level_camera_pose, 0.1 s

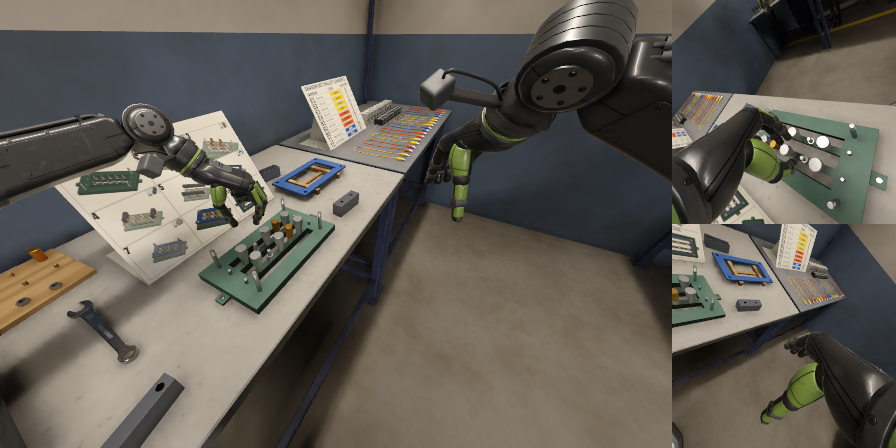R 183 211 348, 0 100 0, 0 0 100, 96, tips 15 -12 123, 21 106 124, 4 106 125, -13 107 122, -28 104 102. L -198 313 411, 4 100 -4, -95 2 -33, 29, tips 15 -25 124, 24 -69 126, 6 -69 125, -9 -40 66, -21 -39 59. Base. Camera 441, 0 62 78, 100 0 0
R546553337500600500500500600096t500500500i500500500m500500500r500500500l500500500 L450578353504600496405502467029t500500500i500500500m500500500r500500500l500500500 B500500500

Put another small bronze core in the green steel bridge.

L437578344505600496416502445029
